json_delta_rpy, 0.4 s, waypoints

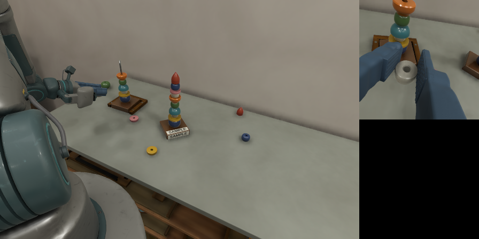R 527 348 928, 87 -31 -39, -34 -94 0, 25. Base. Camera -17 -240 1352, 73 32 -60, 42 -90 4

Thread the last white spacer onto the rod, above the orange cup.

{"arm": {"position": {"x": 113.5, "y": -9.7, "z": 113.2}, "rotation": {"roll": 0.1, "pitch": -0.2, "yaw": -1.2}, "grip": 0.00}}
